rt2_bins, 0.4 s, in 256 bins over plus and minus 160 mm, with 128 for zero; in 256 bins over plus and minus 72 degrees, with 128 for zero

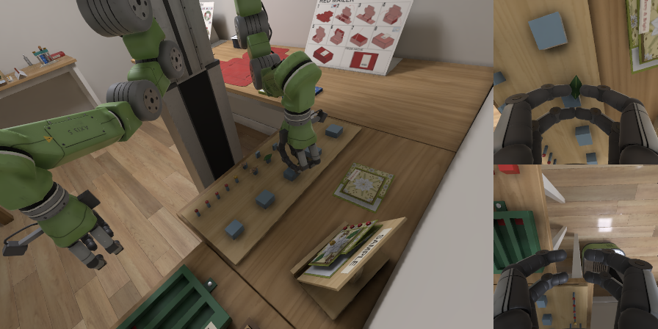R 300 -515 910, 0 3 -100, -100 -1 0, 22, tips 18 -19 131, 18 19 130, -18 19 131, -18 -19 130. L 435 -50 846, -2 -3 -100, 96 -27 -1, 10, tips 19 13 131, 18 -14 130, -18 -7 130, -18 6 129. Base. Camera 731 -429 1312, -60 43 -67, 70 69 -18

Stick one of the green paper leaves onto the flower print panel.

0 128 128 128 128 128 128 211 128 128 128 128 128 128 128 128 128 128 128 128 198 139 127 128 127 111 255 128 128 128 128 128 128 128 128 128 128 128 128 128 128 128
